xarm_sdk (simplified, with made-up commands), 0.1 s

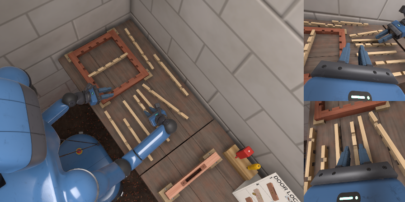R 555 -18 71, -1 71 -70, 100 0 0, 28. L 426 178 146, 90 -22 -36, -24 -97 0, 28. Base. Camera 203 -317 1482, 27 23 -94, 80 -59 9
right.set_servo_cartesian([554.7, -17.9, 71.5, -179.7, -45.4, 90.0])
right.set_gripper_position(257)
left.set_servo_cartesian([425.6, 178.5, 146.4, 179.6, -68.8, -13.5])
left.set_gripper_position(252)
base.move(0.0, 0.0, 0.0)

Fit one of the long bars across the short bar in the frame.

right.set_servo_cartesian([554.7, -17.9, 55.1, -179.6, -45.4, 90.0])
left.set_servo_cartesian([425.6, 178.5, 146.4, 179.5, -68.7, -13.3])
base.move(0.1, 0.0, 0.0)
